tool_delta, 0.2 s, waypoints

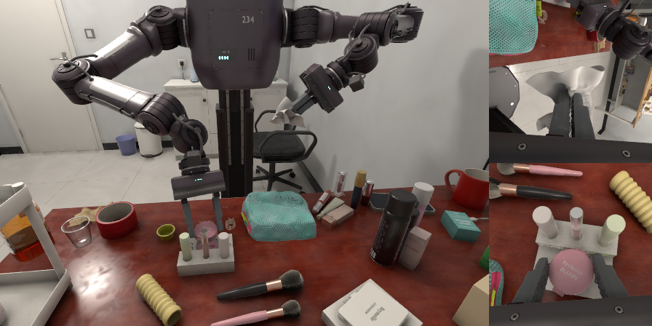R -86 367 410, 19 82 -54, -94 0 -34, 51. L 114 169 608, -76 64 -7, -64 -77 -6, 3. Base. Camera 428, 0 45 89, 100 1 0

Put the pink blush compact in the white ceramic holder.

R493499511500500500490 L500500500500500500503 B500500500
